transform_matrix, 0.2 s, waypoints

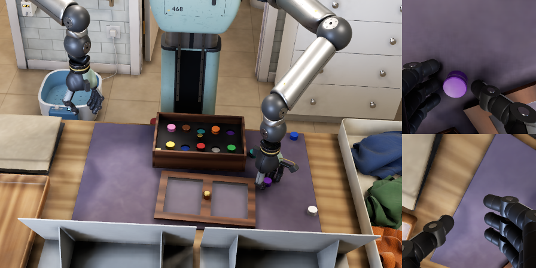R 397 -338 184, 0 0 -100, -50 87 0, 35, tips 0 -27 145, 23 26 147, 0 26 147, -23 25 147. L 548 239 29, -5 3 -100, 81 -59 -6, 36, tips 0 11 145, 23 -43 147, 0 -42 147, -23 -42 147. Base. Camera 1822 -46 1314, -76 4 -65, 1 100 6
right matrix: -0.867 -0.498 0.004 0.397 -0.498 0.867 0.003 -0.338 -0.005 0.001 -1.000 0.184; gripper: 0.035; thumb: 0.000 -0.027 0.145; index: 0.023 0.026 0.147; middle: 0.000 0.026 0.147; ring: -0.023 0.025 0.147
left matrix: 0.587 0.808 -0.051 0.548 0.809 -0.587 0.027 0.239 -0.008 -0.057 -0.998 0.029; gripper: 0.036; thumb: 0.000 0.011 0.145; index: 0.023 -0.043 0.147; middle: 0.000 -0.042 0.147; ring: -0.023 -0.042 0.147
base: 0.000 0.000 0.000

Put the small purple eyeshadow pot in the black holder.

right matrix: -0.870 -0.493 -0.005 0.397 -0.493 0.870 0.005 -0.338 0.002 0.007 -1.000 0.184; gripper: 0.036; ring: -0.023 0.026 0.147
left matrix: 0.587 0.808 -0.050 0.548 0.810 -0.587 0.026 0.239 -0.009 -0.056 -0.998 0.030; gripper: 0.023; thumb: 0.000 0.004 0.142; index: 0.023 -0.036 0.147; middle: 0.000 -0.036 0.147; ring: -0.023 -0.036 0.147
base: 0.000 0.000 -0.001
